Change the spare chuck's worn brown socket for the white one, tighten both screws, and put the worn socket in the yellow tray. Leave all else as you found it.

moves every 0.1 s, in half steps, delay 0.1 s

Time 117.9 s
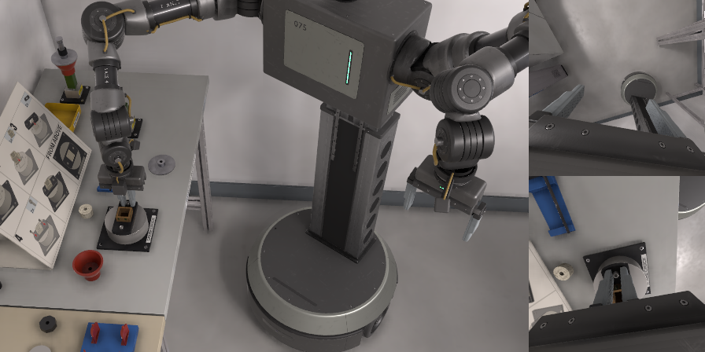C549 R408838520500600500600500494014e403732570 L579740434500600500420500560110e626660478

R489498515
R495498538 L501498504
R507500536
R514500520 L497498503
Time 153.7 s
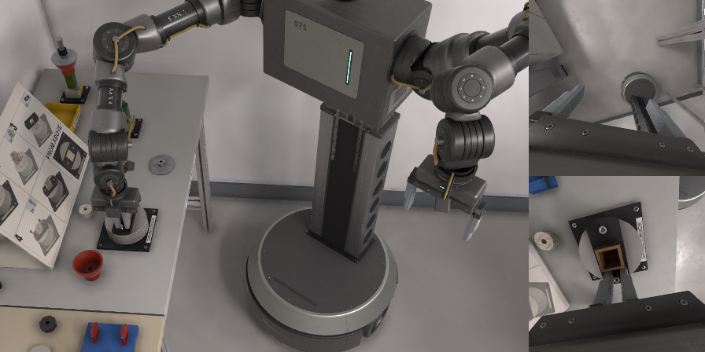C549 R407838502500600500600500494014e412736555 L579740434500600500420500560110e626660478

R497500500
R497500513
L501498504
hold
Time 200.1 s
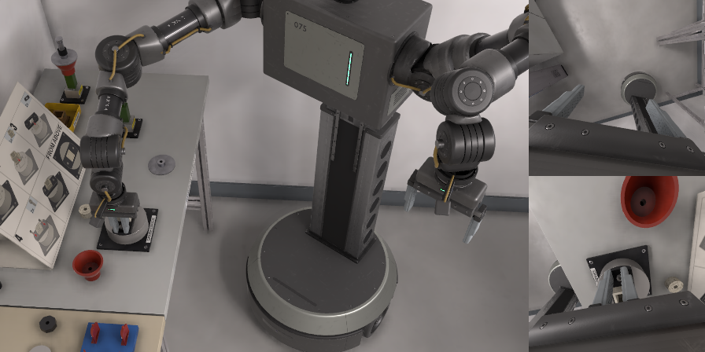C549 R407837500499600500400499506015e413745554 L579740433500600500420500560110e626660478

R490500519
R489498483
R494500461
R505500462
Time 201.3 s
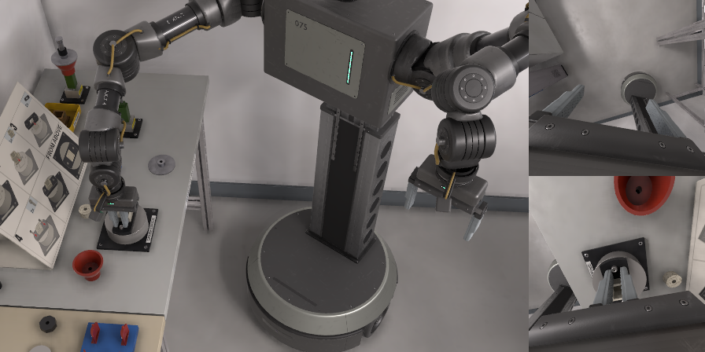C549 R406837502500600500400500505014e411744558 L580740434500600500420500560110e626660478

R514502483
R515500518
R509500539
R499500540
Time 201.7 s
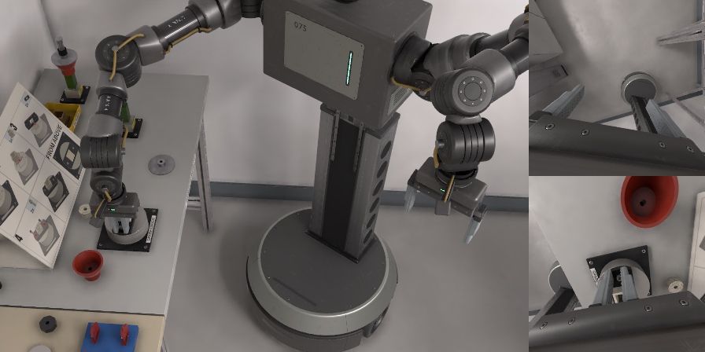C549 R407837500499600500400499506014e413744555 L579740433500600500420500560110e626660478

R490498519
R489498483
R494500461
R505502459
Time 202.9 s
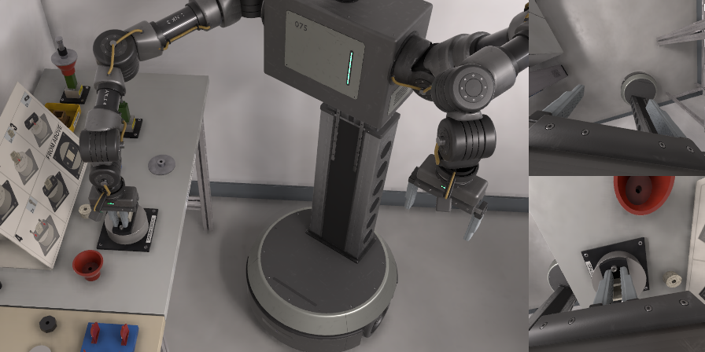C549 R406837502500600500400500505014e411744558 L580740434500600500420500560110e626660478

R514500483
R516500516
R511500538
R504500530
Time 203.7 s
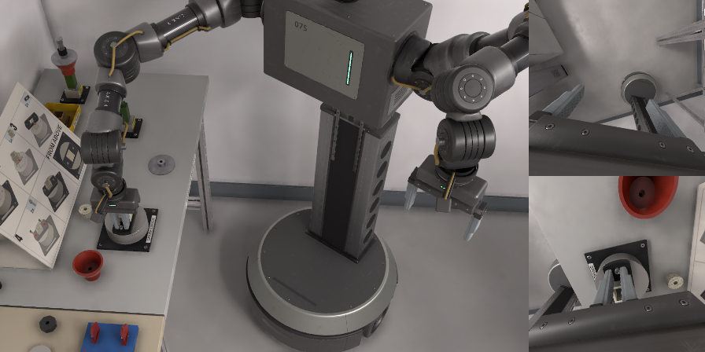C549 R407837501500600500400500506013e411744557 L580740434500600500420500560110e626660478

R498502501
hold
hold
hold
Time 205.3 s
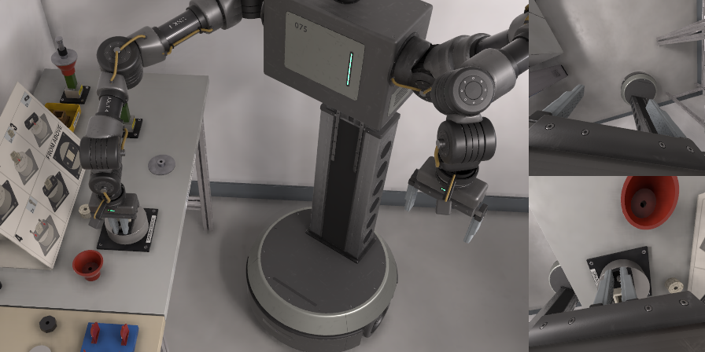C549 R407837498500600500400500506014e414745554 L580740433500600500420500560110e626660478

R499500543
R490498519
R488498486
R494500461 L503502497
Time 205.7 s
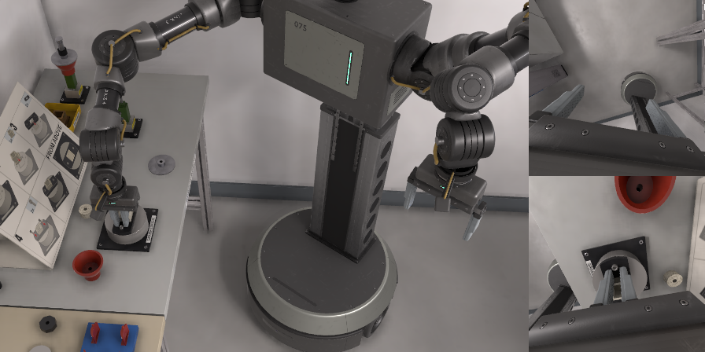C549 R406837504500600500400500506013e410745559 L580740434500600500420500560110e626660478

R506500461
R514502483 L497502497
R515500518
R509500539e475494539
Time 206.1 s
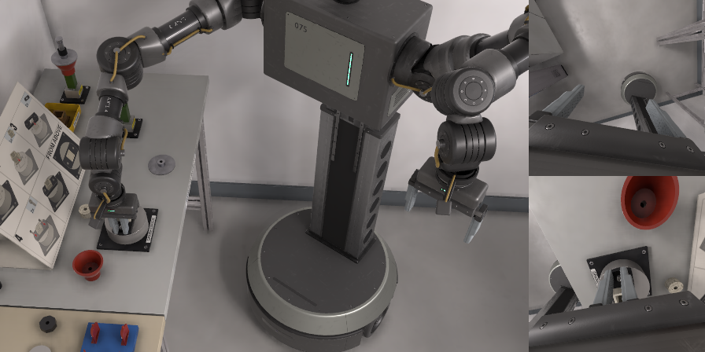C549 R407837498500600501400500506014e414745554 L580740433500600500420500560110e626660478

R499500537
R490498519
R488498486 L506502501
R492500465
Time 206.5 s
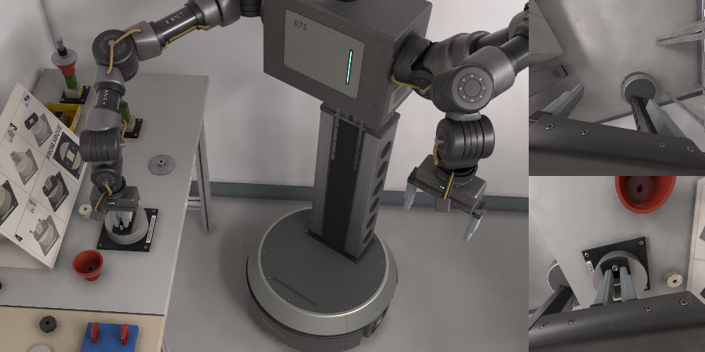C549 R406837503500600500400500506013e410744559 L580740434500600500420500560110e626660477

R501500473
R504502499
R506500513
L498496504
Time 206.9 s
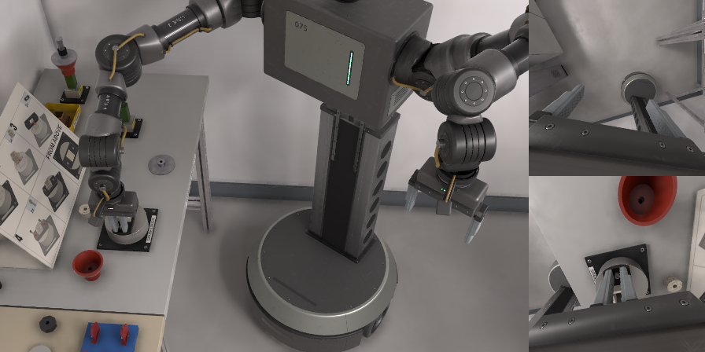C549 R407837500500600501400500506013e413745555 L580740433500600500420500560110e627660478

hold
hold
hold
hold
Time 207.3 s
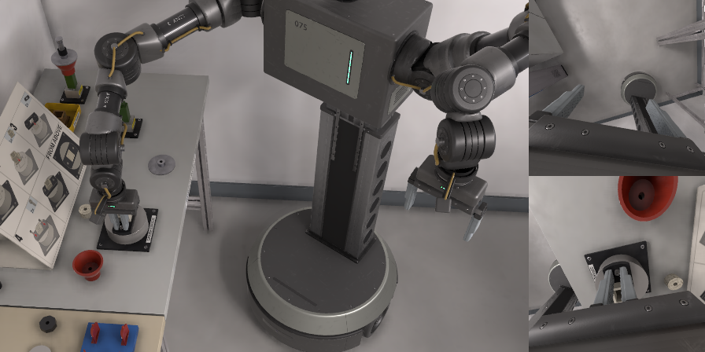C549 R407837501500600500400500506013e412745556 L580740434500600500420500560110e626660478

R498478501e496478501
R499458506500492500503e491456505
R500454516500460500500e484450516
R503470531500422500500e478460526
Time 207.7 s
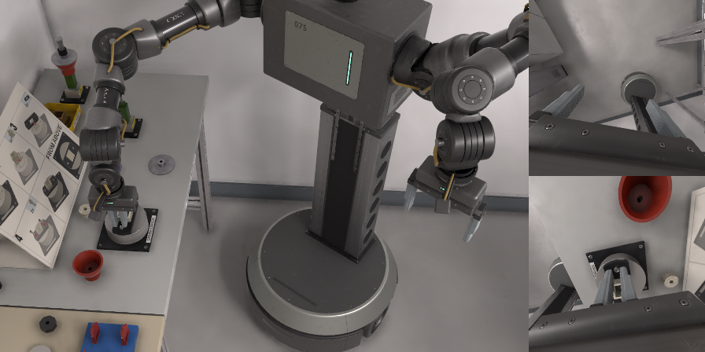C549 R407833501500600500400500502013e411741556 L579740434500600500420500560110e626660478

R503488541500396500500e476468533
R502494543500388500500e477470532
R503500544500384500500e480472532
R503500544500384500500e483472533
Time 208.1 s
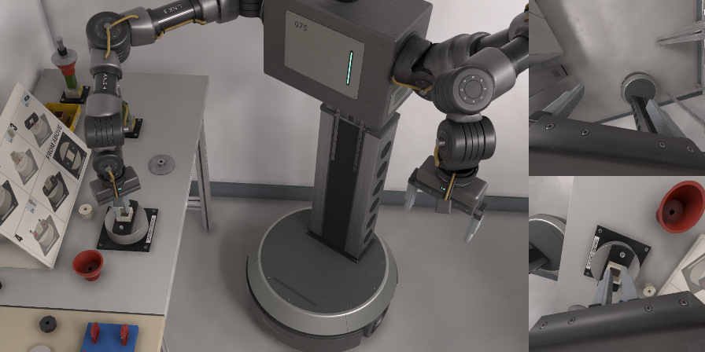C549 R407830508499600500420500440016e407734562 L580740434500600500420500560110e626660478

R503500544500384500500e484470531
R503500544502388499500
R502498540502394499500
R503500534500408500500
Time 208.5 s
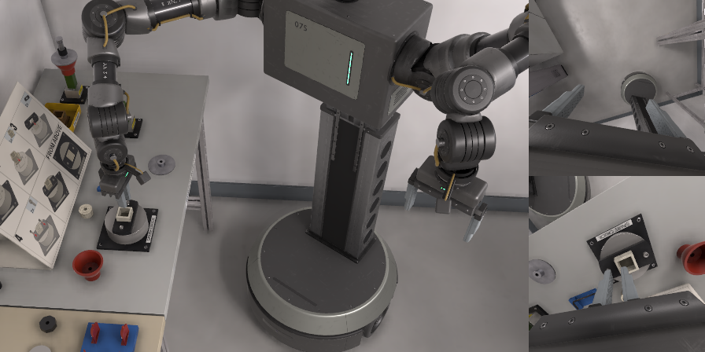C549 R408830517500600500482500402016e404729568 L580740434500600500420500560110e626660478

R500504526500434500500
R499508514500462500500
R499512506
R500516500500496500500
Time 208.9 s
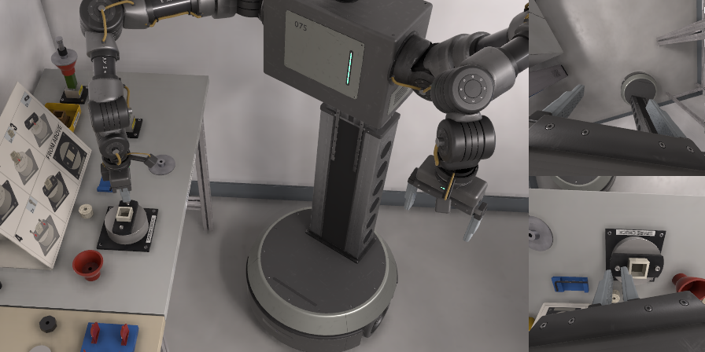C549 R408831521500600500521500402016e403727572 L580740434500600500420500560110e626660478

R502518499
R500522500
R500522500
R500518500
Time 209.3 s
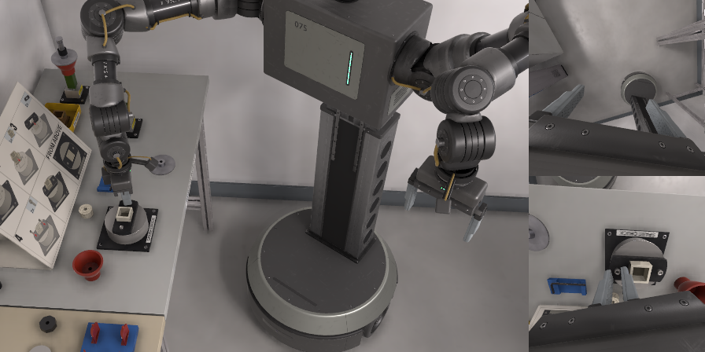C549 R408835521500600500522500402016e403729571 L580740434500600500420500560110e626660478

R500510497
R500506500500500500484
R500504500
hold
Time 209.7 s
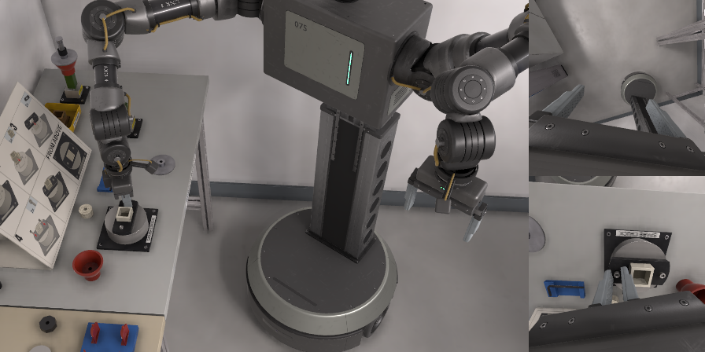C549 R408837521500600500522500402016e403731570 L580740434500600500420500560110e626660478

hold
hold
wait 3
R500500500500546500500
R500502500500590500500e498514507
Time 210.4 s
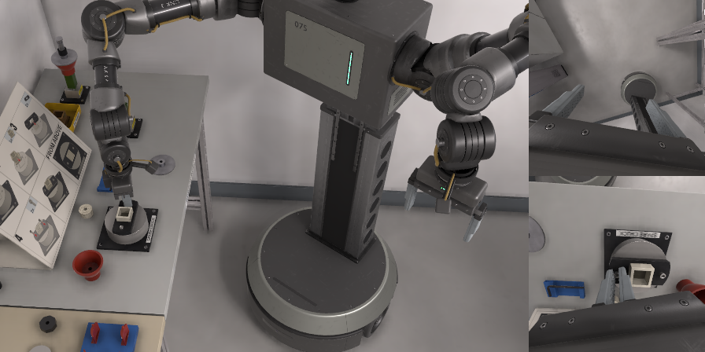C549 R408837521500600500522500402009e403731570 L580740434500600500420500560110e626660478

R500502500500622500500
R500502500500624500500
R501504502500624500500
R501504502500624500500e498522510
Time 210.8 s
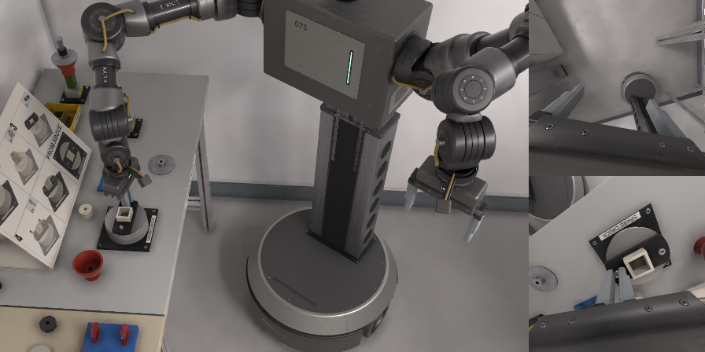C549 R408837521500600500457500410009e402734572 L580740434500600500420500560110e626660478

R501504502500626500500
R501504502500622500500
R501502502502606499500
R503502503500580497515
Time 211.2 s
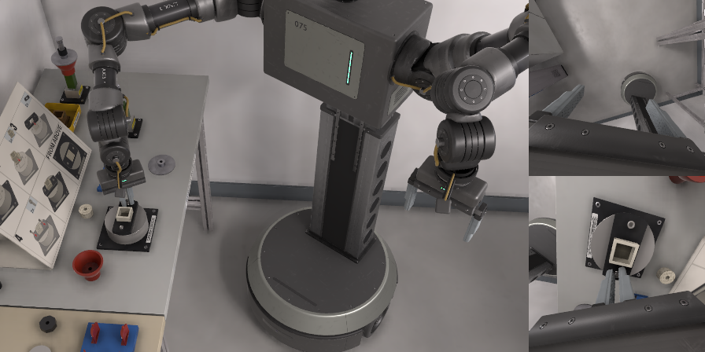C549 R408837520499600500405499469009e402739574 L580740434500600500420500560110e626660478

R503502503499546498504
hold
R501502502500504500500
R500500500
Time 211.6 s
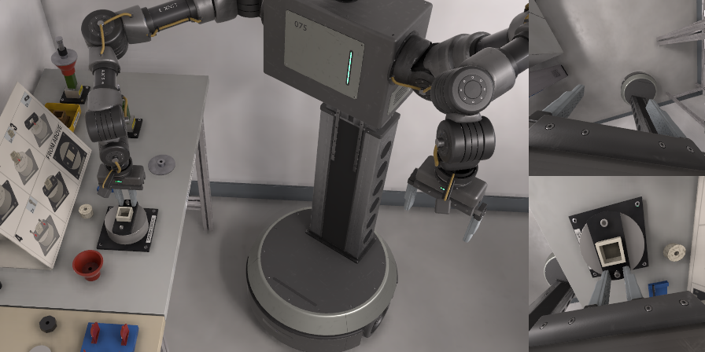C549 R408837521500600500400500506022e402741575 L579740434500600500420500560110e626660478

hold
hold
hold
hold
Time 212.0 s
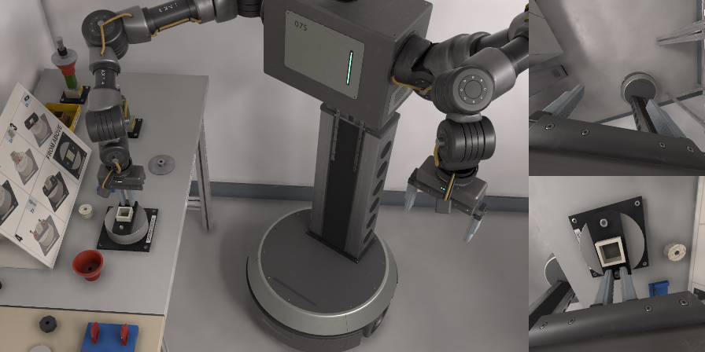C549 R408837521500600500400500506013e402741575 L579740434500600500420500560110e626660478

R505500491
R510500484
R511500501
R508498525e491492520
R499498530
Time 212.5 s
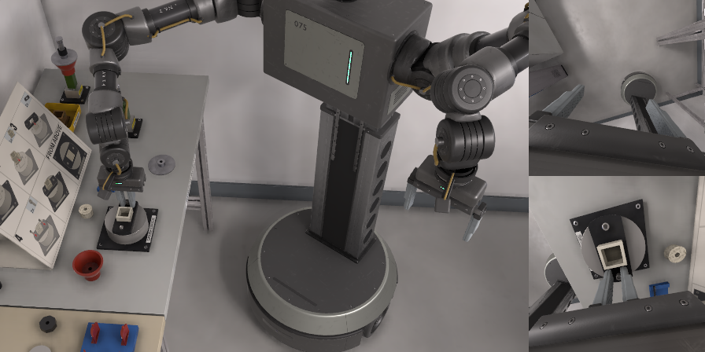C549 R409837520499600500400499506015e402742573 L579740434500600500420500560110e626660478

R490498519 L505500503
R488498486
R492500465 L500500500
R503500463
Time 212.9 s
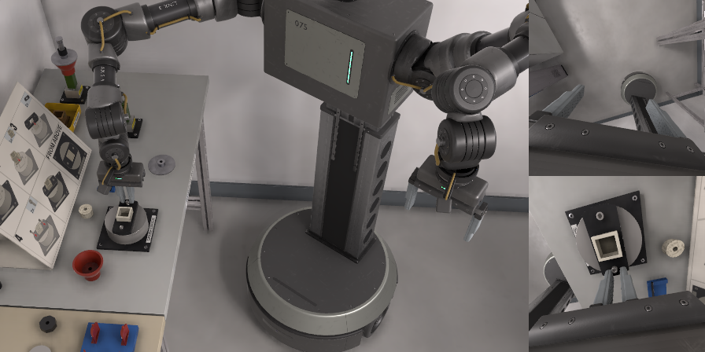C549 R408837523500600500400500506014e401741576 L580740434499600500420500560110e627660477

R514502483
R516500516
R509500539
R500500541
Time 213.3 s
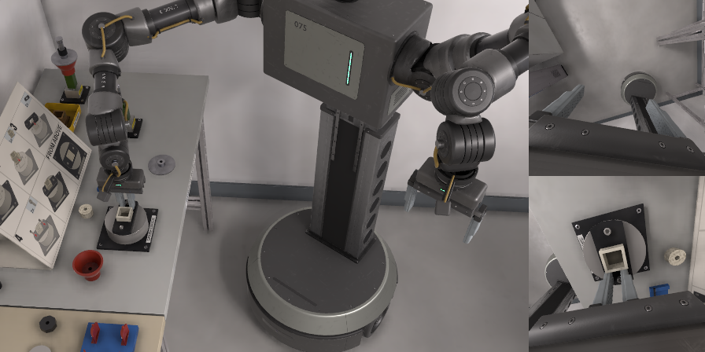C549 R408837518499600500400499506015e403741573 L579740433500600500420500560110e626660477

R490500519
R487498487
R492500462
R503500463
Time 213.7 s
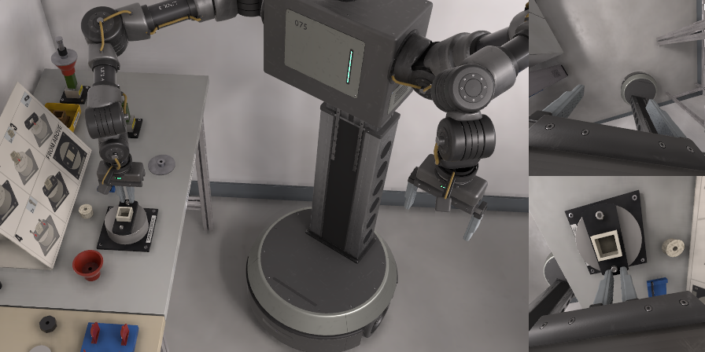C549 R408837523500600500400500506014e401741576 L580740434500600500420500560110e626660477

R513500481
R516500516
R509500539
R499500540
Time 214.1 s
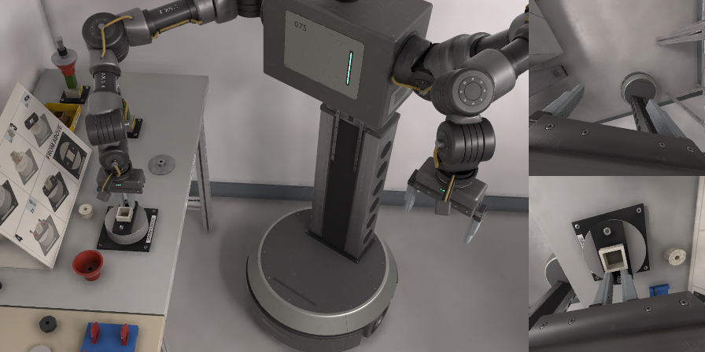C549 R408837518500600500400500506015e403741573 L579740433500600500420500560110e626660477

R489500522
R488498486
R492500462
R505500462e513492466
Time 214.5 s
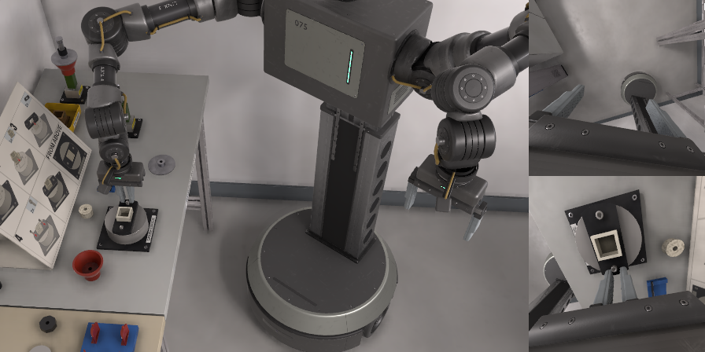C549 R408837523500600500400500506014e401741576 L580740434500600500420500560110e626660477

R513500481e506494482
R516500516
R509500539
R499498537
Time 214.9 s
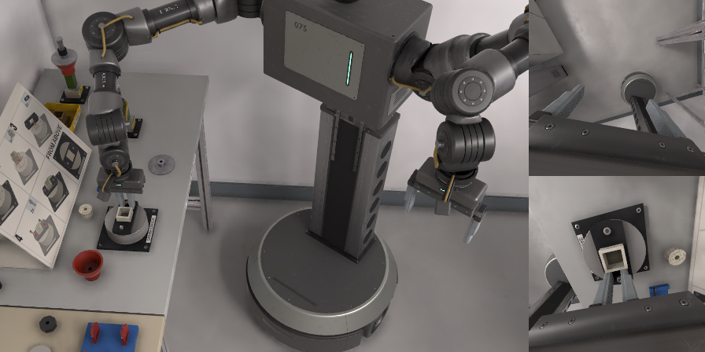C549 R408837519499600500400499506015e402741573 L579740433500600500420500560110e626660478

R490498519
R487498487
R493500464
R505500462
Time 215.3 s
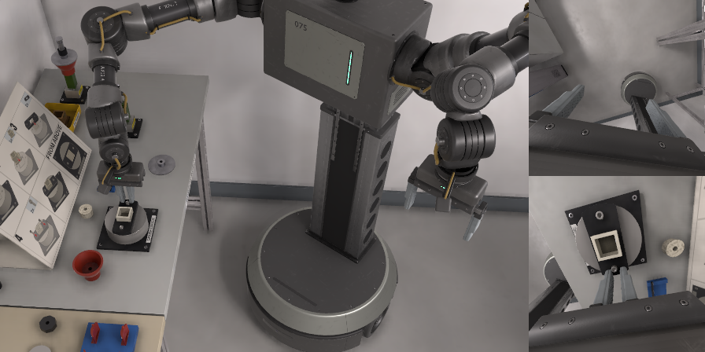C549 R408837523500600500400500506014e401741576 L580740434500600500420500560110e626660478

R513500481
R516500516
R509500539
R500500541
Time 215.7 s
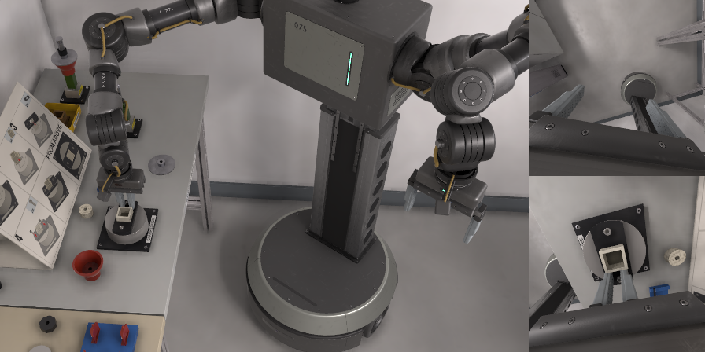C549 R408837518499600500400500506015e402741573 L579740433500600500420500560110e626660478

R489500522
R487498487
R491500464
R505500462
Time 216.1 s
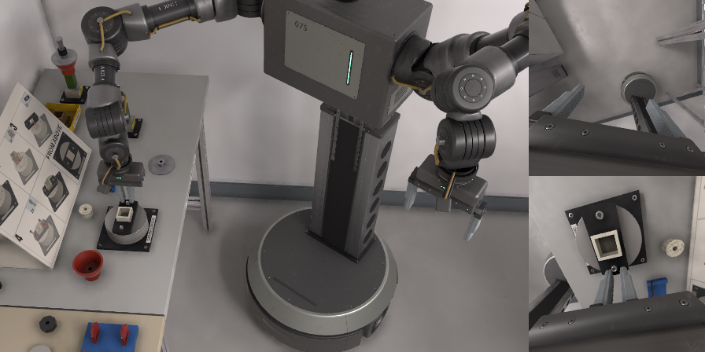C549 R408837523500600500400500506014e401741577 L580740434500600500420500560110e626660478

R514502483
R516502516
R509500539e487496531
R499500540e489494530
